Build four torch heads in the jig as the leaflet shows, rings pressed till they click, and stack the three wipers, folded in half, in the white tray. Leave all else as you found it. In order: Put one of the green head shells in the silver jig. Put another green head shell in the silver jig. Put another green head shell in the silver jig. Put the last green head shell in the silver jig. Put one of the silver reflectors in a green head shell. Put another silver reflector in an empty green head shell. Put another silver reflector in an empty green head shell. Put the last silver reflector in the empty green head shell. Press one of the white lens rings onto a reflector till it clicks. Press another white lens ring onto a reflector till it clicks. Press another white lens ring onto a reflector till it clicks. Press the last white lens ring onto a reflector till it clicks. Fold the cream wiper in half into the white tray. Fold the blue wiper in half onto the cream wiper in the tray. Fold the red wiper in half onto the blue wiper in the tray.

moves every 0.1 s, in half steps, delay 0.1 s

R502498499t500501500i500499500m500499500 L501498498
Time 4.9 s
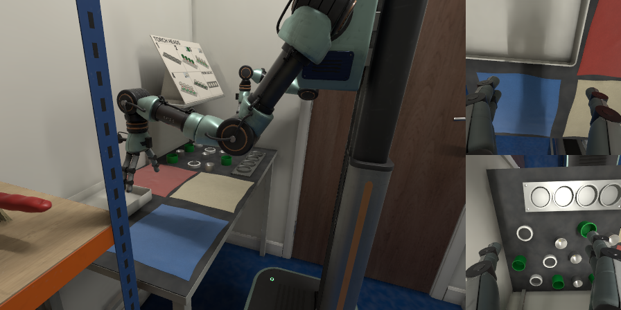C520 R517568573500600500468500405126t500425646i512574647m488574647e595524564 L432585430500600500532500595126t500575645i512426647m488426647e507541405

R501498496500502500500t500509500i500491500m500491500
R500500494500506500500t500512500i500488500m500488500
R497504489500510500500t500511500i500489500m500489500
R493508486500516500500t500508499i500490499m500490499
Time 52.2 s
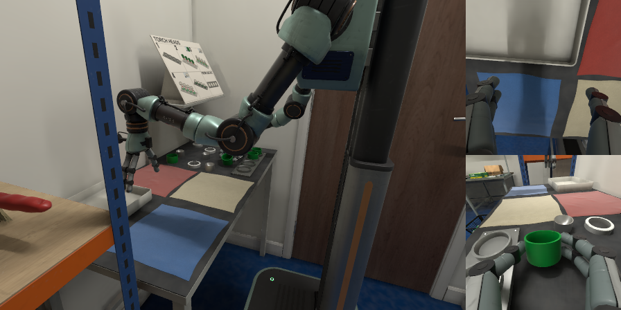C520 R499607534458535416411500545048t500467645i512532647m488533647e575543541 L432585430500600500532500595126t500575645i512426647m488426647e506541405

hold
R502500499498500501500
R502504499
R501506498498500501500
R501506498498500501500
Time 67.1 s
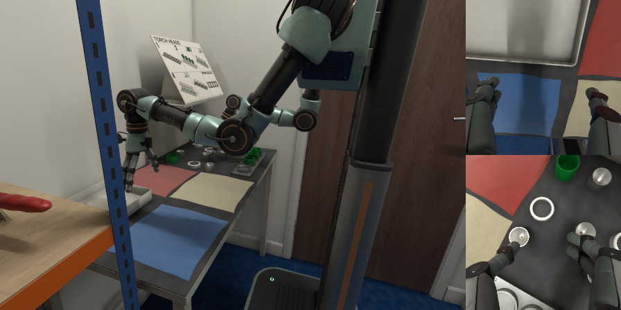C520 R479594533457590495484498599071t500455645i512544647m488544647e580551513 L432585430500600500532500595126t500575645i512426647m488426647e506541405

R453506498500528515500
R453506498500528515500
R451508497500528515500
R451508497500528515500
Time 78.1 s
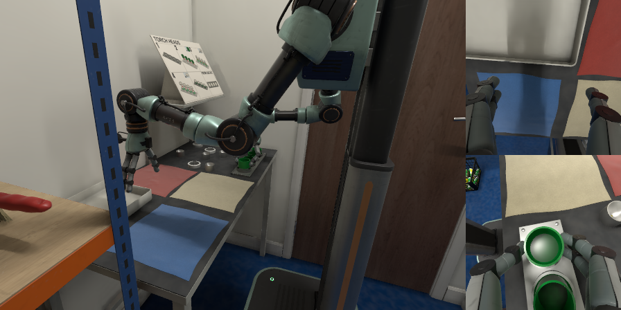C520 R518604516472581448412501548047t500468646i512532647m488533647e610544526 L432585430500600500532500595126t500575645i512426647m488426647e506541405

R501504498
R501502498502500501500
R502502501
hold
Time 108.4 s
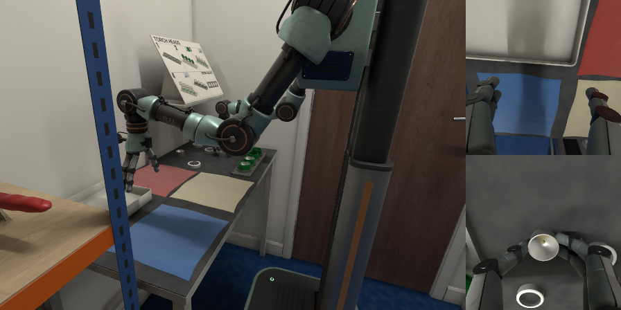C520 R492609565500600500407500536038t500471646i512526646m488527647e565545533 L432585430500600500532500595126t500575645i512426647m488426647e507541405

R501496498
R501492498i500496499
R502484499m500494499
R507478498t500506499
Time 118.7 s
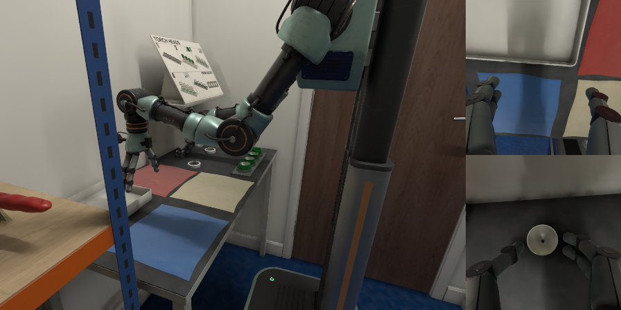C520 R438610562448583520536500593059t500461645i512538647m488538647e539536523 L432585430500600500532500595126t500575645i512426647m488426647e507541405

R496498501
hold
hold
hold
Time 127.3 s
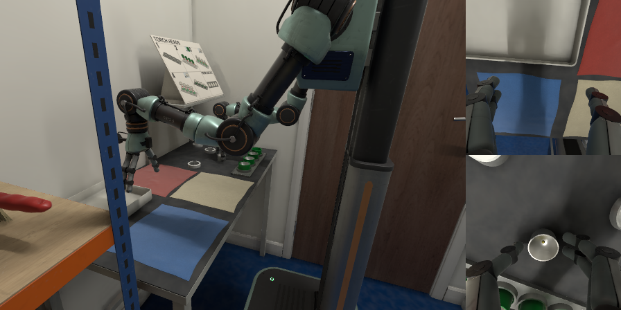C520 R490609551500600500481500598056t500463646i512536647m488536647e564548523 L432585430500600500532500595126t500575645i512426647m488426647e507541405

Rt500505500i500495500m500495500
Rt500505500i500495500m500495500
Rt500505500i500495500m500495500
Rt500506500i500495500m500495500
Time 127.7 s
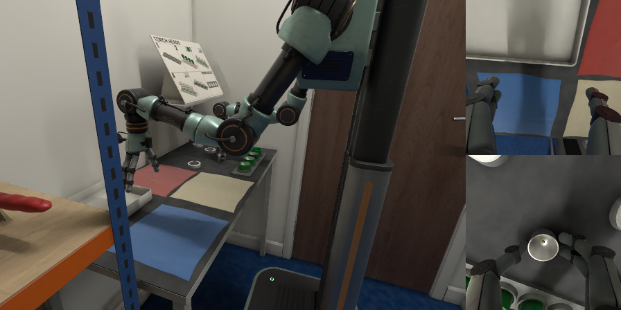C520 R490609551500600500481500598045t500468646i512530647m488530647e564548523 L432585430500600500532500595126t500575645i512426647m488426647e507541405

Rt500506500i500495500m500495500
Rt500501500i500495500m500495500
Rt500503499i500498499m500498499
Rt500506498i500496499m500496499
Rt500509498i500496499m500496499
Ri500495499m500495499
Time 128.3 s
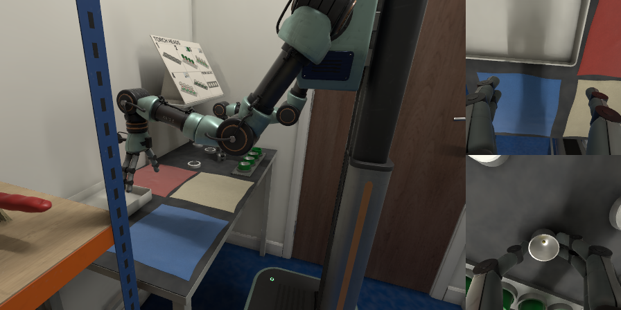C520 R490609551500600500481500598039t500471646i512527647m488527647e565548523 L432585430500600500532500595126t500575645i512426647m488426647e507541405

hold
hold
R502494499500498500500
R502490499
R504482501500494500500
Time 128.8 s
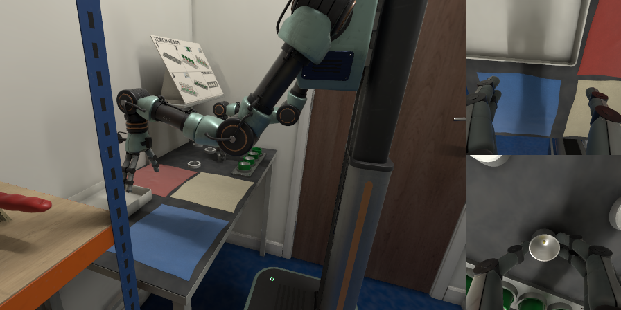C520 R490609551500600500480500598038t500472646i512527647m488528647e565548523 L432585430500600500532500595126t500575645i512426647m488426647e507541405

R506476502500490500500
R514472504500484500500
R521472506500480500500
R530474510500476500500
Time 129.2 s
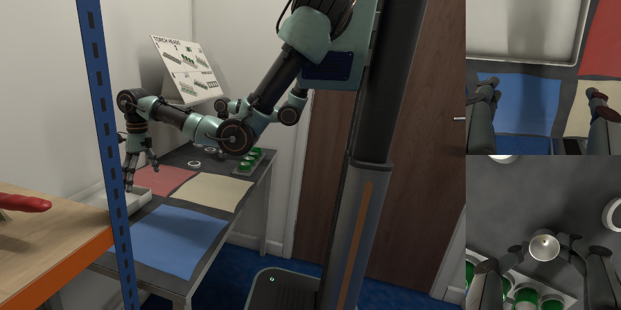C520 R492604552500600500471500596038t500472646i512527647m488528647e566548524 L432585430500600500532500595126t500575645i512426647m488426647e507541405

R538478514500474500500
R541482515500470500500
R543484518500470500500
R545484518500470500500
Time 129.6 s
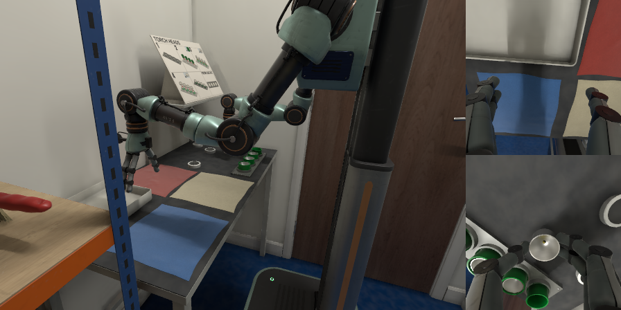C520 R500600555500600501452499588038t500472646i512527647m488528647e574548528 L432585430500600500532500595126t500575645i512426647m488426647e507541405

R547482519498470499500
R545482516498470499500
R545484516500470500500
R549486517500470500500
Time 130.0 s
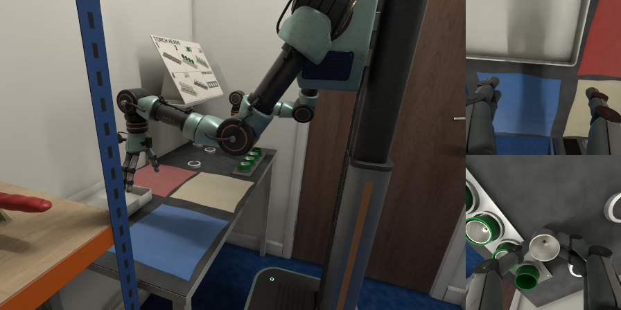C520 R509596559500600500433500575038t500472646i512527647m488528647e584546535 L432585430500600500532500595126t500575645i512426647m488426647e506541405

R549488517500470500500
R552492516500470500500
R554496515500470500500
R558500514500470500500
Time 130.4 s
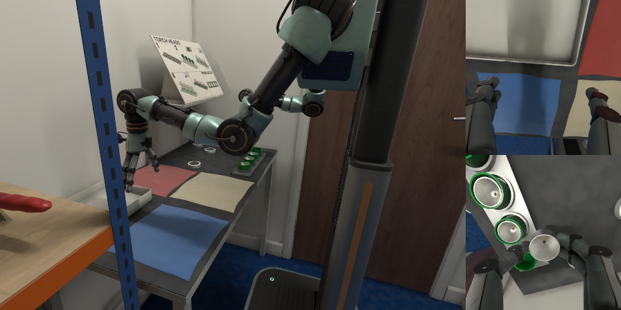C520 R520594563500600500418500557038t500472646i512527647m488528647e596540544 L432585430500600500532500595126t500575645i512426647m488426647e506541405

R558500514500472500500
R553502512500478500500
R547504511500482500500
R535504507498488499500
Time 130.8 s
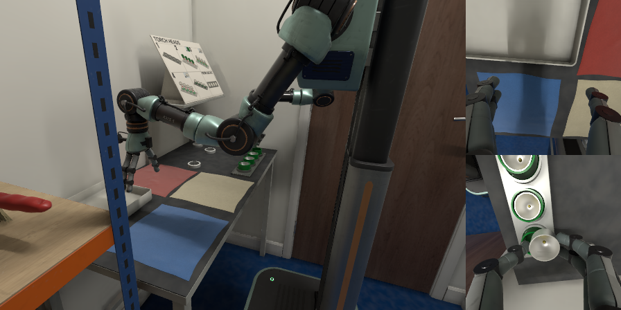C520 R532595566500600500409500541038t500472646i512527647m488528647e609529553 L432585430500600500532500595126t500575645i512426647m488426647e506541405

R524502504498492499500
R514502502
R509500498
hold
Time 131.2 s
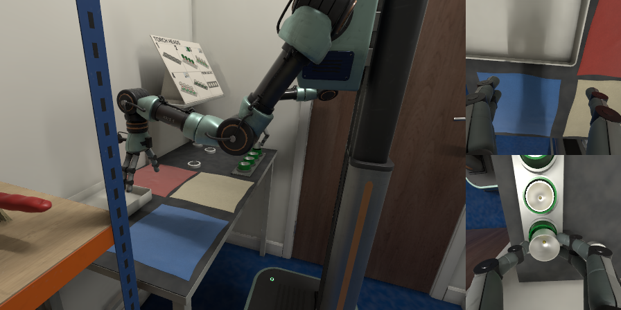C520 R536596567500600499407500536038t500472646i512527647m488528647e614523558 L432585430500600500532500595126t500575645i512426647m488426647e506541405

R502498499
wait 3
R502500499
R502502499
R502504499
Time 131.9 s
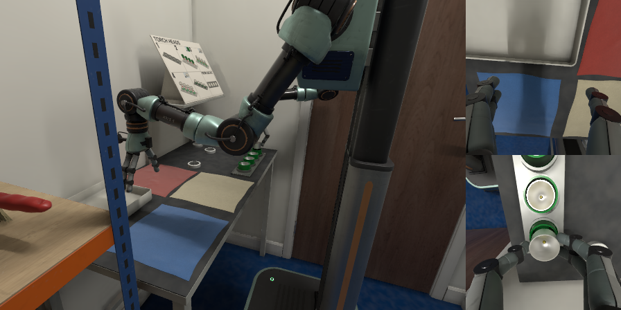C520 R537597567500600499407500536038t500472646i512527647m488528647e614522558 L432585430500600500532500595126t500575645i512426647m488426647e506541405

R501506498502500501500
R501510498
R501510496
R501508496
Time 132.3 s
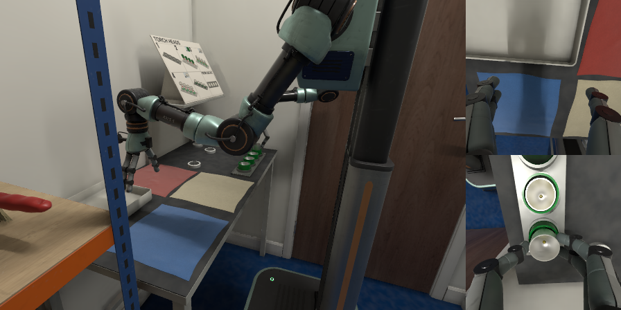C520 R537599567500600500407500536038t500472646i512527647m488528647e614524556 L432585430500600500532500595126t500575645i512426647m488426647e506541405

R503508497
R502506499
hold
R501500498
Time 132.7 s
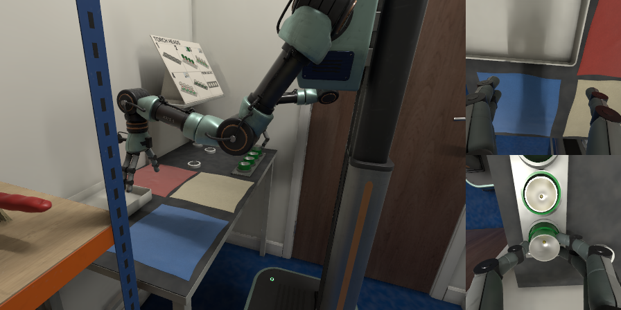C520 R537601567500600500407500536038t500472646i512527647m488528647e614526554 L432585430500600500532500595126t500575645i512426647m488426647e506541405

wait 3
Rt500503499i500497499m500497499
Rt500499500i500499500m500499500
Rt500498500i500502500m500502500
Rt500498500i500503500m500503500
Rt500497500i500505500m500505500
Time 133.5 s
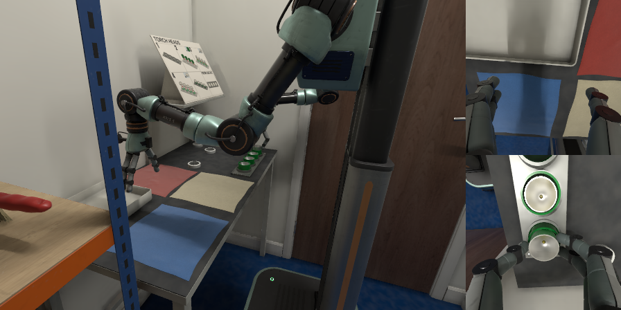C520 R537601567500600500407500536041t500470646i512528647m488528647e614527554 L432585430500600500532500595126t500575645i512426647m488426647e506541405

Rt500493500i500508500m500508500
Rt500491500i500508500m500508500
Rt500493500
hold
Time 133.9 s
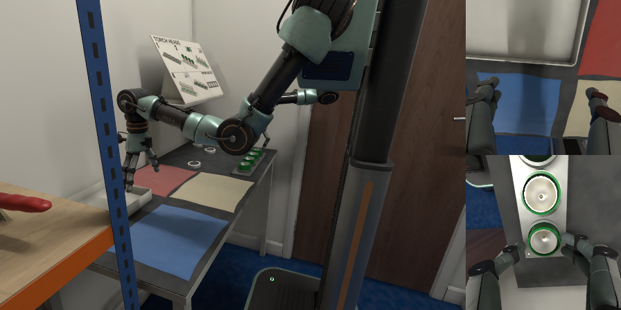C520 R537601567500600500407500536056t500463646i512536647m488536647e614527554 L432585430500600500532500595126t500575645i512426647m488426647e506541405

hold
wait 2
R500494500t500492500i500508500m500508500
R497492503t500490500i500510500m500510500
R489488510
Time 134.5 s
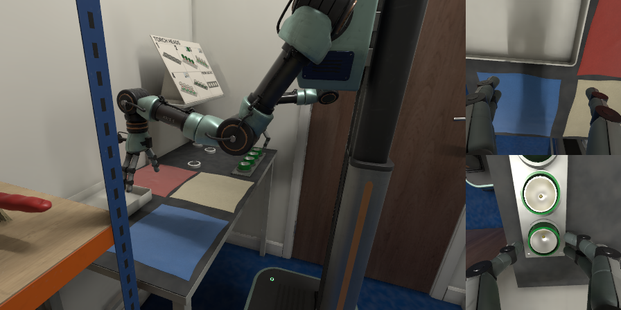C520 R536600567500600500407500536066t500458646i512541647m488541647e614526554 L432585430500600500532500595126t500575645i512426647m488426647e506541405

R481486518
R469488531
R462490542
R453494552i500501500
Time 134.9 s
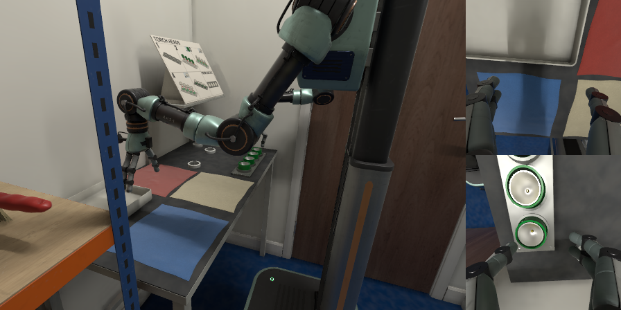C520 R531598573500600500407500536079t500451646i512547647m488547647e609528555 L432585430500600500532500595126t500575645i512426647m488426647e506541405

R450500557
R450506557
R455510552
R461516543
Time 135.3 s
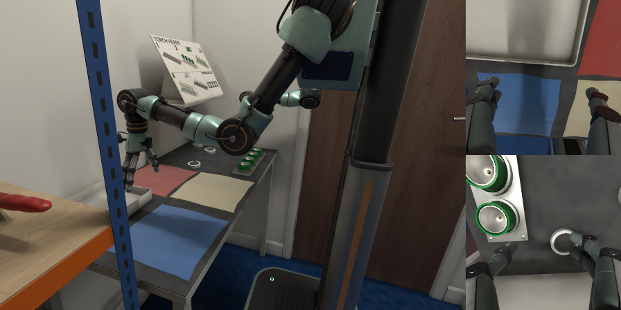C520 R520599585500600499407500536079t500451646i512548647m488547647e595533555 L432585430500600500532500595126t500575645i512426647m488426647e506541405

R470520533
R479520523
R486518515
R492514506
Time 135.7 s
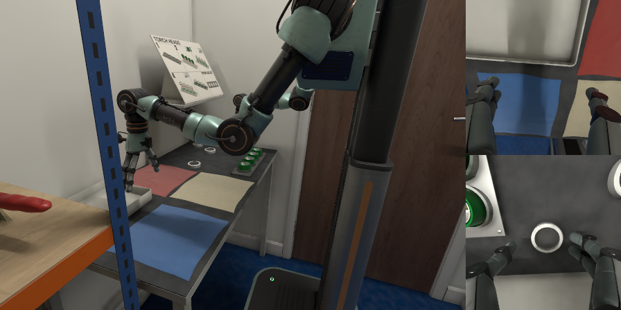C520 R514604592500600500407500536079t500451646i512548647m488547647e583535554 L432585430500600500532500595126t500575645i512426647m488426647e507541405

R497508503
hold
hold
hold
hold
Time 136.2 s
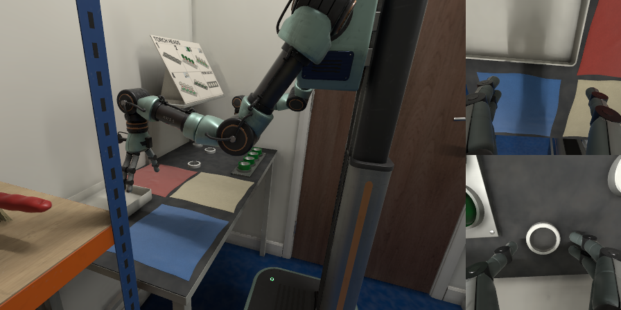C520 R513606593500600500407500536079t500451646i512548647m488547647e581536553 L432585430500600500532500595126t500575645i512426647m488426647e507541405

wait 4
R501500498
R501506498
R501510498
R501512498
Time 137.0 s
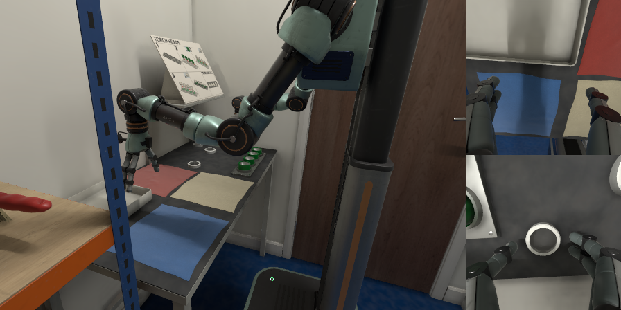C520 R513607593500600500407500536079t500451646i512548647m488547647e580536552 L432585430500600500532500595126t500575645i512426647m488426647e506541405

R502514499
R502514499
R501512498
R501506498
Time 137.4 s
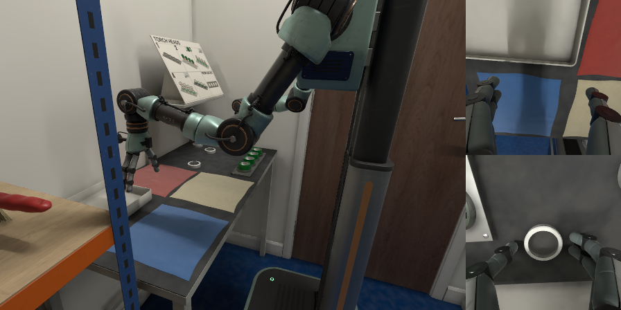C520 R513611593500600500407500536079t500451646i512548647m488547647e579537551 L432585430500600500532500595126t500575645i512426647m488426647e506541405

R501502498
R501500498
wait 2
Rt500504500i500496500m500496500
Rt500505500m500495500
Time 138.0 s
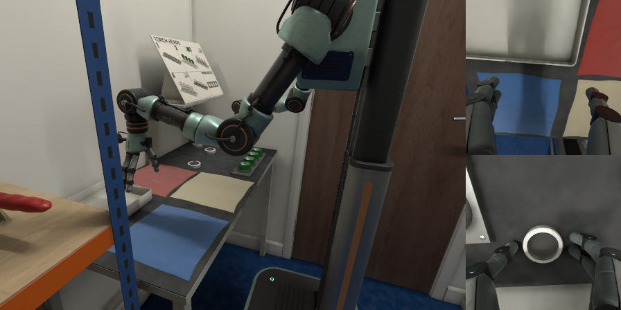C520 R513612593500600500407500536079t500451646i512548647m488547647e579537551 L432585430500600500532500595126t500575645i512426647m488426647e506541405

Ri500495500
Ri500495500m500495500
Rt500502500i500495500m500495500
Rt500504500i500495500m500495500
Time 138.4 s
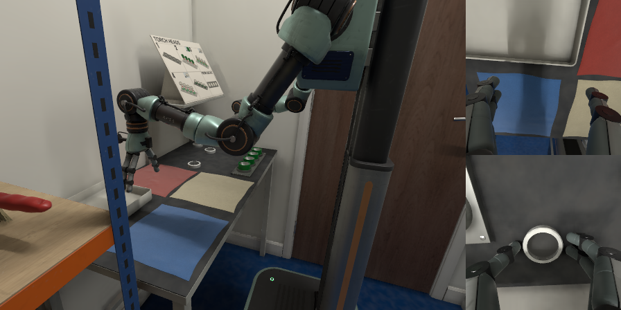C520 R513612593500600500407500536069t500456646i512542647m488542647e579537551 L432585430500600500532500595126t500575645i512426647m488426647e506541405

Rt500504500i500495500m500495500
Rt500504500i500495500m500495500
Rt500505500i500495500m500495500
Rt500505500i500495500m500495500
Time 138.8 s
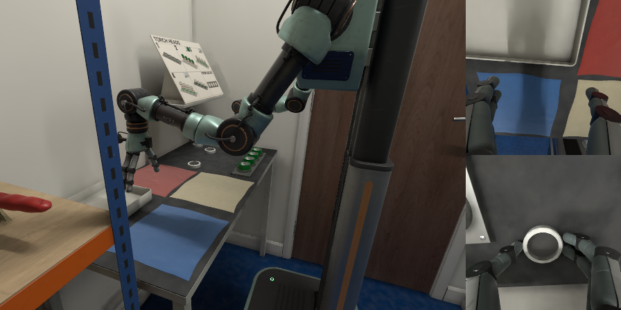C520 R513612593500600500407500536060t500460646i512537647m488536647e579537551 L432585430500600500532500595126t500575645i512426647m488426647e506541405

Rt500505500i500495500m500495500
Rt500499500i500495500m500499500
Rt500503499i500498499m500498499
Rt500507499i500496499m500495499
Rt500510498i500496499m500494499
Ri500495499
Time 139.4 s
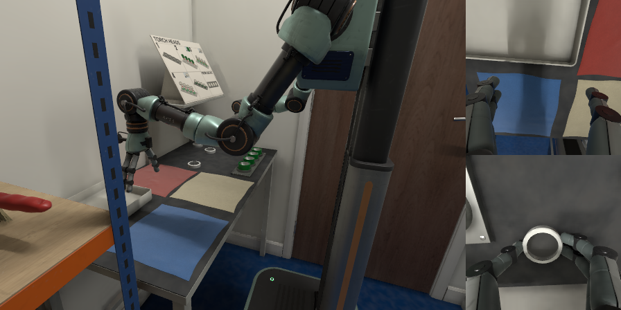C520 R513612593500600500407500536055t500462646i512533647m488534647e579537551 L432585430500600500532500595126t500575645i512426647m488426647e506541405

Rt500509499i500494499m500493499
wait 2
R502494499
R502490499
R502482499
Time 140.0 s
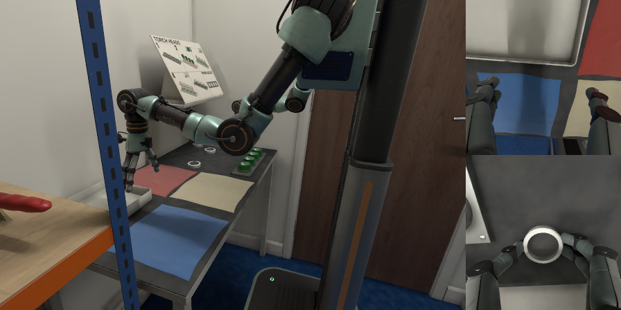C520 R513612593500600500407500536054t500463646i512534647m488535647e579537551 L432585430500600500532500595126t500575645i512426647m488426647e506541405

R503474495
R509468488
R515464481
R524462473
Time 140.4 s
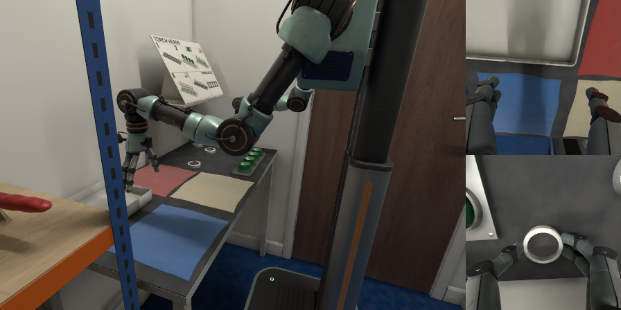C520 R513607592500600500407500536054t500463646i512534647m488535647e582536552 L432585430500600500532500595126t500575645i512426647m488426647e506541405

R530464467
R536470460
R539474457
R542480453
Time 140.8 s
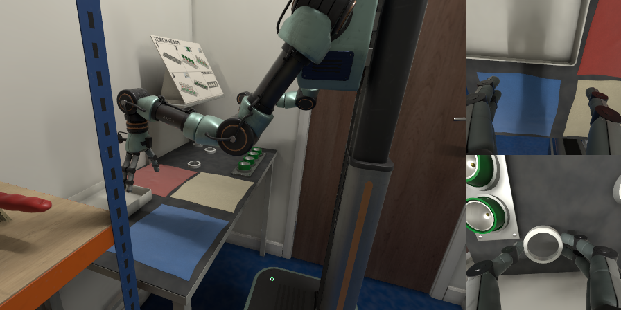C520 R519600586500600501407500536054t500463646i512534647m488535647e593534554 L432585430500600500532500595126t500575645i512426647m488426647e506541405

R542488451
R542496453
R541498457
R536500460
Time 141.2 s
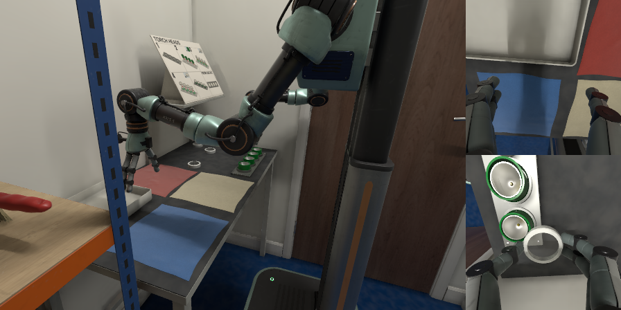C520 R528597576500600501407500536054t500463646i512534647m488535647e605529556 L432585430500600500532500595126t500575645i512426647m488426647e506541405

R530502465
R523502475
R517502482
R511502489
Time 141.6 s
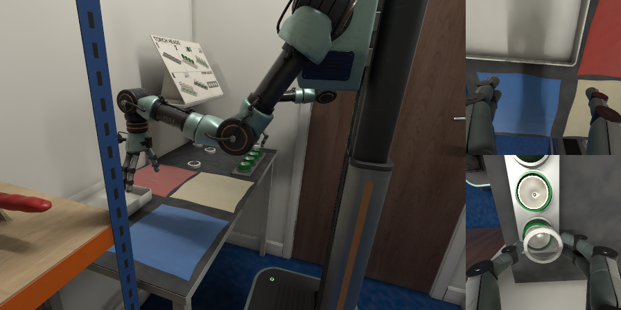C520 R535598569500600501407500536054t500463646i512534646m488535647e612526556 L432585430500600500532500595126t500575645i512426647m488426647e506541405

R506502493
hold
hold
hold
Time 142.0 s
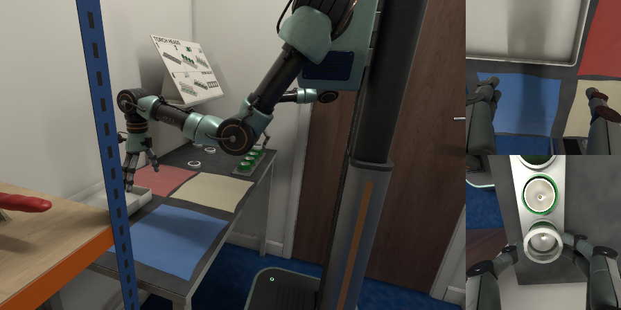C520 R536599567500600500407500536054t500463646i512534646m488535647e614525556 L432585430500600500532500595126t500575645i512426647m488426647e506541405

R502498499
R502500499
R502502499
R501504498
R501506498
R501508498
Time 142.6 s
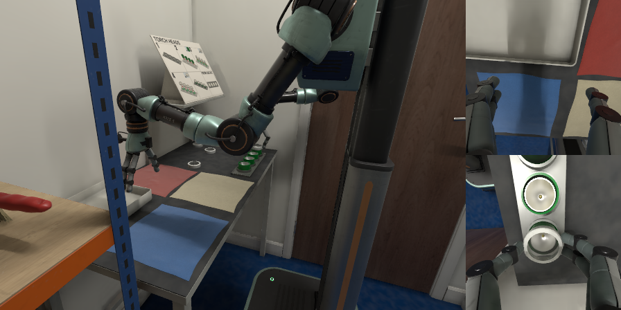C520 R536600567500600500407500536054t500463646i512534646m488535647e614526555 L432585430500600500532500595126t500575645i512426647m488426647e506541405

R501508498
R501508498
R502506499
R502504499
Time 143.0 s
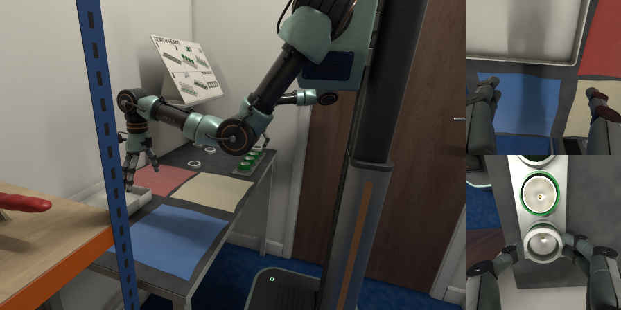C520 R536602567500600500407500536054t500463646i512534646m488535647e613528553 L432585430500600500532500595126t500575645i512426647m488426647e506541405

R502504499
hold
hold
hold
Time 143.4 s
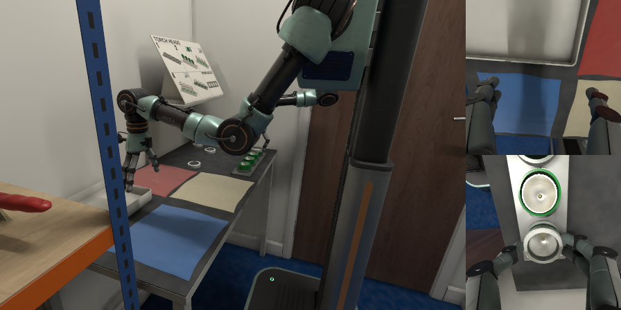C520 R536603567500600500407500536054t500463646i512534646m488535647e613529552 L432585430500600500532500595126t500575645i512426647m488426647e506541405

Rt500514497i500490498m500489498
Rt500522495i500484497m500483497
Rt500523494i500483496m500482496
Rt500523494i500482496m500481496
R501500498
hold
R501500498
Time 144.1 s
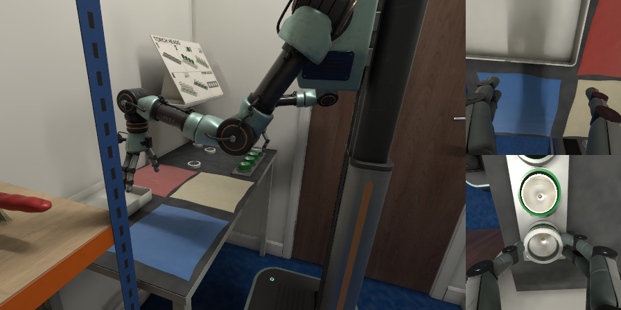C520 R536603567500600500407500536052t500464645i512533646m488534646e613529552 L432585430500600500532500595126t500575645i512426647m488426647e506541405

R502502499
R502504499
R502506499
R502506499
R502508499
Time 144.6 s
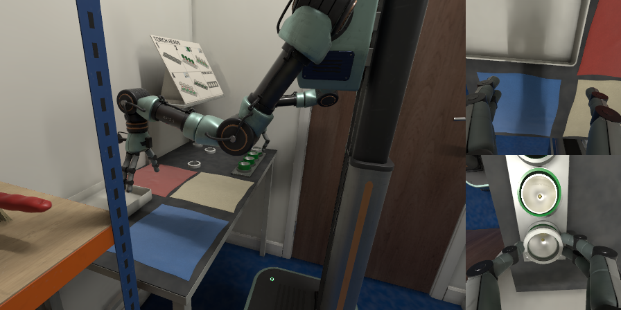C520 R536604567500600500407500536052t500464645i512533646m488534646e613529552 L432585430500600500532500595126t500575645i512426647m488426647e506541405

R502510499
hold
R502510499
hold
hold
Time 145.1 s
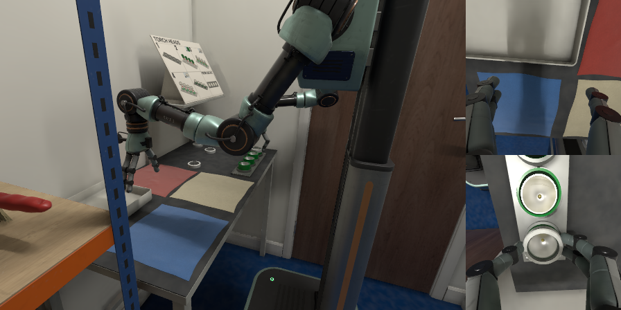C520 R536604567500600501407500536052t500464645i512532646m488534646e613530551 L432585430500600500532500595126t500575645i512426647m488426647e506541405

Rt500530491i500478495m500476494
Rt500532490i500476494m500474493
R502512499
hold
R502514499
R502516499
hold
R502518499
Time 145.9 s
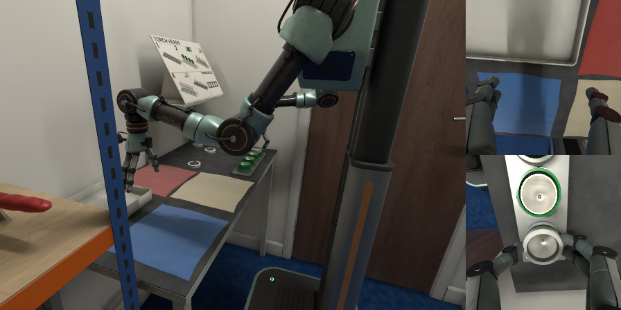C520 R536604567500600501407500536051t500464645i512532646m488533646e612530551 L433585429500600500532500595126t500575645i512426647m488426647e506541405

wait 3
Rt500528492i500480495m500479495
R504516499t500524494i500483497m500482497
R504514499t500521495i500485497m500484497
R504510499t500520496i500487498m500486498
R504506499t500518496i500488498m500487498
R504502499t500518497
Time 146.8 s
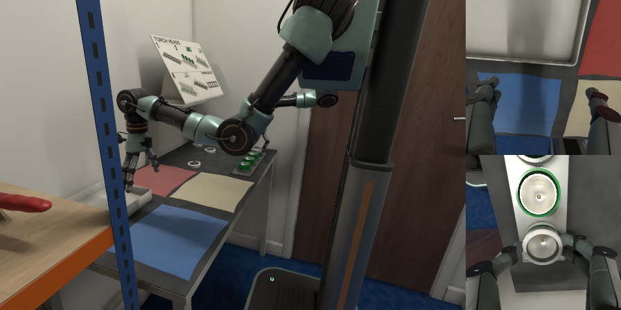C520 R536604567500600501407499536052t500463645i512532646m488533646e612530551 L432585430500600500532500595126t500575645i512426647m488426647e506541405

R504500499t500517497i500489498m500488498
R502496499t500516497
R502494499
R502494499i500490498
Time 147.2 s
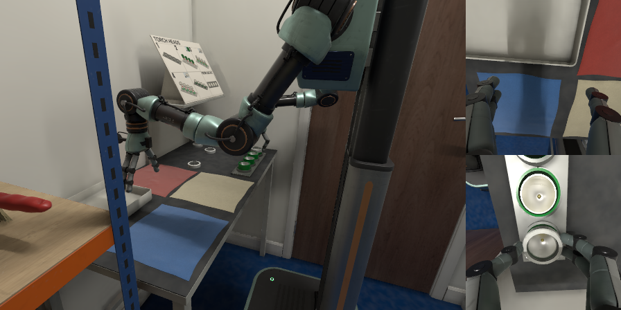C520 R536604567500600500407500536053t500463645i512532646m488533646e613529552 L432585430500600500532500595126t500575645i512426647m488426647e506541405

R502494499
R502494499t500515497m500489498
hold
Rt500515498
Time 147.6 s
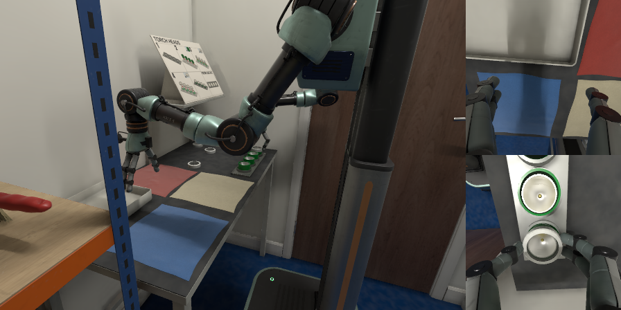C520 R536603567500600500407500536053t500463645i512532646m488534646e613528553 L432585430500600500532500595126t500575645i512426647m488426647e506541405

R501498498
hold
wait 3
R501500498
R501502498
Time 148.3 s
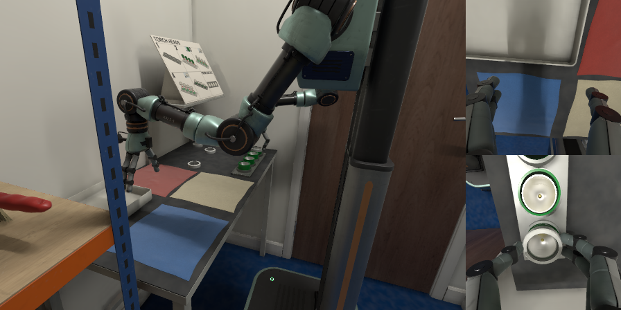C520 R536603567500600500407500536053t500463645i512532646m488534646e613528552 L432585430500600500532500595126t500575645i512426647m488426647e506541405

hold
R501500496
R501500496
R502500499
